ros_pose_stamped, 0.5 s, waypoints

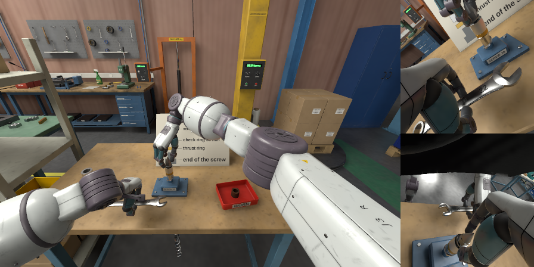R 748 236 159, 0 3 -100, -88 48 2, 15, tips 22 33 153, 23 83 155, 9 54 93. L 593 327 51, 1 6 -100, -98 -20 -2, 6, tips 25 -39 132, 26 -77 135, 9 -55 79. Base. Camera 216 14 591, 88 13 -47, 14 -99 0
right_pose: {position: {x: 0.7478, y: 0.2364, z: 0.1586}, orientation: {x: -0.509, y: 0.861, z: 0.013, w: 0.007}}
right_gripper: {position: 0.0154}
right_thumb: {thumb_x: 0.0217, thumb_y: 0.0329, thumb_z: 0.1529}
right_index: {index_x: 0.0231, index_y: 0.0833, index_z: 0.1548}
right_middle: {middle_x: 0.0090, middle_y: 0.0541, middle_z: 0.0925}
left_pose: {position: {x: 0.5930, y: 0.3271, z: 0.0513}, orientation: {x: -0.776, y: 0.630, z: 0.014, w: 0.027}}
left_gripper: {position: 0.0064}
left_thumb: {thumb_x: 0.0249, thumb_y: -0.0393, thumb_z: 0.1324}
left_index: {index_x: 0.0264, index_y: -0.0768, index_z: 0.1346}
left_middle: {middle_x: 0.0087, middle_y: -0.0553, middle_z: 0.0788}
base: {forward: 0.0000, left: 0.0000, turn_left: 0.000}

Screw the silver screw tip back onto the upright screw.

right_pose: {position: {x: 0.7462, y: 0.2360, z: 0.1597}, orientation: {x: -0.602, y: 0.798, z: 0.003, w: 0.001}}
right_gripper: {position: 0.0082}
right_thumb: {thumb_x: 0.0218, thumb_y: 0.0373, thumb_z: 0.1535}
right_index: {index_x: 0.0234, index_y: 0.0773, index_z: 0.1542}
right_middle: {middle_x: 0.0080, middle_y: 0.0541, middle_z: 0.0925}
left_pose: {position: {x: 0.5923, y: 0.3267, z: 0.0525}, orientation: {x: -0.776, y: 0.630, z: 0.013, w: 0.026}}
left_gripper: {position: 0.0000}
left_thumb: {thumb_x: 0.0259, thumb_y: -0.0490, thumb_z: 0.1280}
left_index: {index_x: 0.0280, index_y: -0.0672, index_z: 0.1302}
left_middle: {middle_x: 0.0086, middle_y: -0.0553, middle_z: 0.0787}
base: {forward: -0.0001, left: 0.0001, turn_left: 0.000}
